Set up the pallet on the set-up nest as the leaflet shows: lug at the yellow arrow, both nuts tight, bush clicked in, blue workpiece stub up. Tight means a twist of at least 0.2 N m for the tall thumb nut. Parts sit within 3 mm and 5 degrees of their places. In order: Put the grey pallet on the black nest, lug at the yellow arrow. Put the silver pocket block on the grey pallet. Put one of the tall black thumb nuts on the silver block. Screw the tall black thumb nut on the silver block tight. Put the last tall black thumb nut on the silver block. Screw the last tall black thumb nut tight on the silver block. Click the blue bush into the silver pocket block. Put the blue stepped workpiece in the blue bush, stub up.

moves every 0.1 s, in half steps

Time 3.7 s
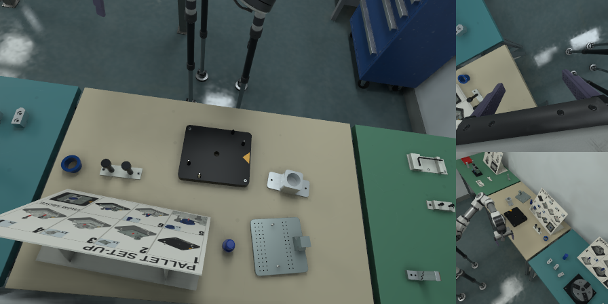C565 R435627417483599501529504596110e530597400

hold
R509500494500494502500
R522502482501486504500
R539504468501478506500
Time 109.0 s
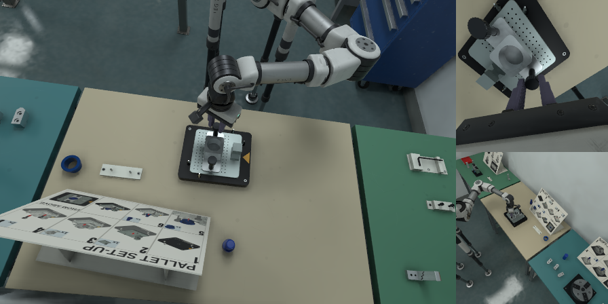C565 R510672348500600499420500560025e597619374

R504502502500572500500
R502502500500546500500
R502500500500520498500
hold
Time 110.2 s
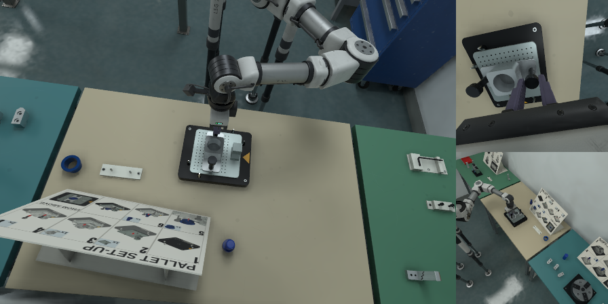C565 R511672348500600499504501600026e597621374

hold
hold
hold
R500500500500502500515
hold
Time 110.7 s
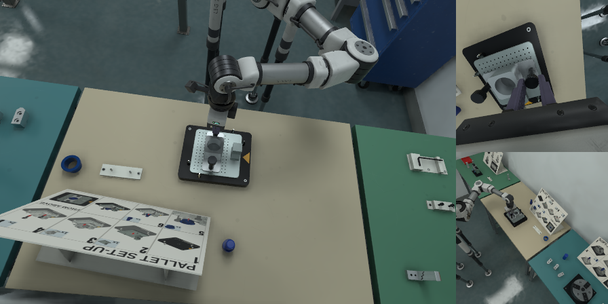C565 R511672348500600499519501598025e597622374

hold
hold
hold
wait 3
R496476500500498500500
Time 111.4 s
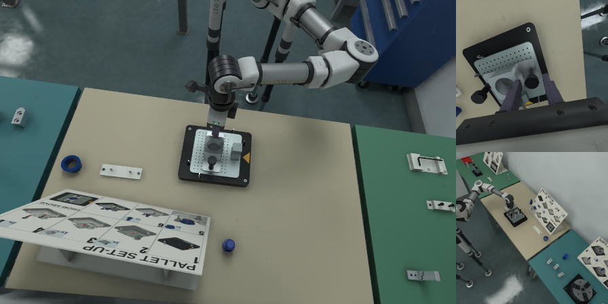C565 R511672348500600499520501598040e597622374

R488450497500496502500
R459438491501490508500
R425444483504482514500
R396466476502476520500
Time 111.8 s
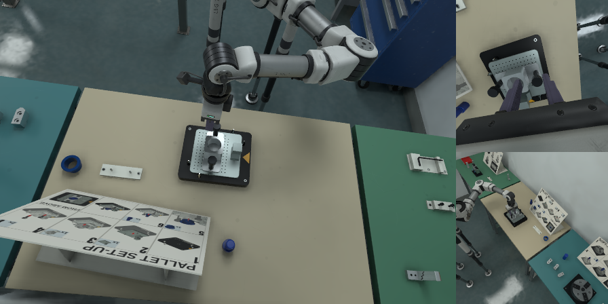C565 R503661347495600500513500599040e591617371

R386488473501472522532e431512462
R382504474501470522500e429522464
R382514472499470522500e430524468
R384522471497472523500e434528473
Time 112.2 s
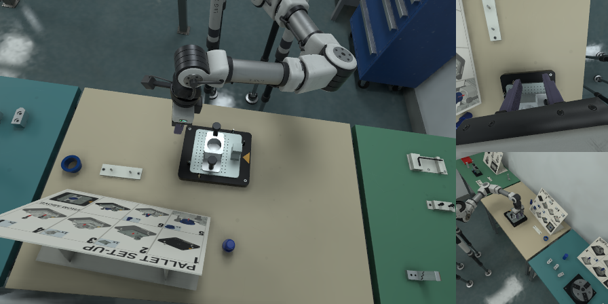C565 R483660342482598500495500600040e577620363

R384524471495472525500
R386528471495472525500
R386530469495472523500
R388530469492472521500
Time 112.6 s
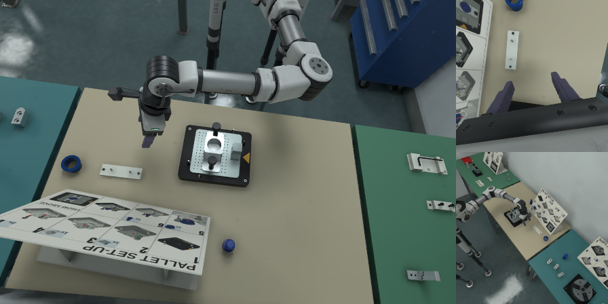C565 R456665336466594491474499597072e563625359

R388530469490472521500
R388532469488472522500
R388530469488472522500
R390530469486472522500
